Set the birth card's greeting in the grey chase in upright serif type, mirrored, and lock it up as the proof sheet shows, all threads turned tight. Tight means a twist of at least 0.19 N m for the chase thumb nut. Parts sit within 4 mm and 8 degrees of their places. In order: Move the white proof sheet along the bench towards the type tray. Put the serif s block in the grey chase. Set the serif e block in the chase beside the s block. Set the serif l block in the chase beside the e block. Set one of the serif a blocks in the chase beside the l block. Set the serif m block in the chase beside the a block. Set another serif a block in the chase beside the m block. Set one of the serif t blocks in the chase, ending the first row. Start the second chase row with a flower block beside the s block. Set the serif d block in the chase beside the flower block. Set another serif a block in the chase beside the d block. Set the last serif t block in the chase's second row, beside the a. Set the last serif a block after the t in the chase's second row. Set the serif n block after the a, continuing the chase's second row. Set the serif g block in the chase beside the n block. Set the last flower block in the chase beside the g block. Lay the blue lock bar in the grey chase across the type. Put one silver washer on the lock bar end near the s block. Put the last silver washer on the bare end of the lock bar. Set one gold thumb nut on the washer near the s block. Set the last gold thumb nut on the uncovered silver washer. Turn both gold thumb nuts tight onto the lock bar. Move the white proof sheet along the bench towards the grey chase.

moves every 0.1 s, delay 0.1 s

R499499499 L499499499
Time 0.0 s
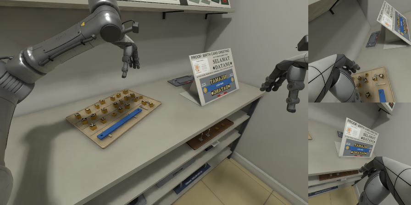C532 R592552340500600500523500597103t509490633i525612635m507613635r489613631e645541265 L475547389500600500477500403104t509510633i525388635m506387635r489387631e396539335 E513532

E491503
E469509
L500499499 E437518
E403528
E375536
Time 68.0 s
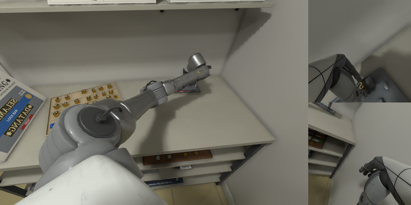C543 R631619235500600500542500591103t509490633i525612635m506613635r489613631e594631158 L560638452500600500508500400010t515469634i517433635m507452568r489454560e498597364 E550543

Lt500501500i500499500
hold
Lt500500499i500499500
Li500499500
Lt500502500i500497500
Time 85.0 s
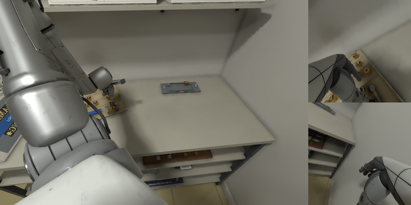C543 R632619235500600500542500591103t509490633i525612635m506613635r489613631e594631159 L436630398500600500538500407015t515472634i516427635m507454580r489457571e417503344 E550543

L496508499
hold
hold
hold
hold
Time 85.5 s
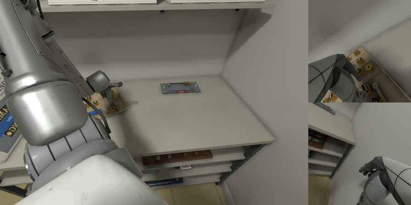C543 R632619235500600500542500591103t509490633i525612635m506613635r489613631e594631159 L433634398500600500539500408015t515472634i516427635m507454580r489457571e415506345 E550543

L500504500
L499509500
L499512499
L499510499
L500506499
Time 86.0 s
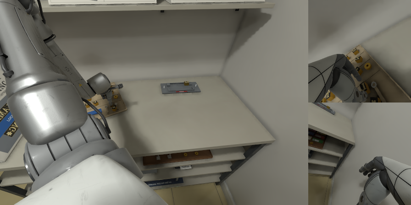C543 R632619235500600500542500591103t509490633i525612635m506613635r489613631e594631158 L433638398500600500539500408015t515472634i516427635m507454580r489457571e413510347 E550543

L500503499
hold
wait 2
Lt500496500i500503500
Lt501495500i501505500
Lt501495500
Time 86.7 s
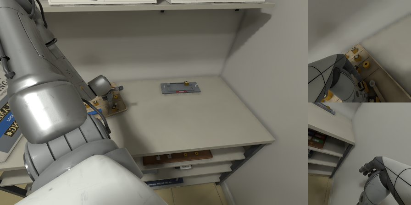C543 R632619235500600500542500591103t509490633i525612635m506613635r489613631e594631158 L433640398500600500539500408015t515471634i516427635m507454580r489457571e412512348 E550543

Lt500498500i500505500
Lt500496499i500504499
Lt501489497i501510497m500500498r500499497
Lt502483495i503516495m500500496r500500497
Lt502483495i503516495r500500497
L500493499t501482495i502517495m500500497r500500497
L500483499t502483495m500500497r500500497
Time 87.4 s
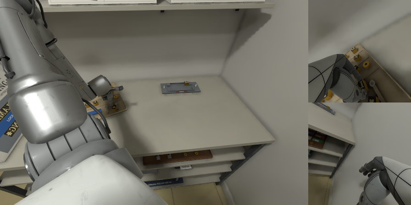C543 R632619235500600500542500591103t509490633i525612635m506613635r489613631e594631158 L433640398500600500539500408009t516467634i517431635m507453576r489457568e412512348 E550543

L507474502500501500500t502483495m500500497r500500497
L520470507500502500500t502483495m500500497r500499497
L535476514500503500500t502483495i503517494m500500497r500499497
L548488520500504500500t501483495m500500497r500499497e507509511
L556496524500504500500t501483495m500500497
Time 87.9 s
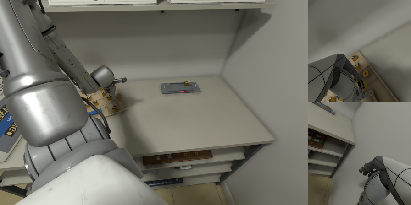C543 R632619235500600500542500591103t509490633i525612635m506613635r489613631e594631159 L441629402500600500536500407009t516467634i516431636m507453572r489456563e417504345 E550543

L559499526500504500500t501483495m500499497r500499498
L559498526501505500500t501483495
L557497525502505500500t501483495m500499499r500498499
L557497525501504500500t501483495m500499499e486611523
L559499525501504500500t501483495
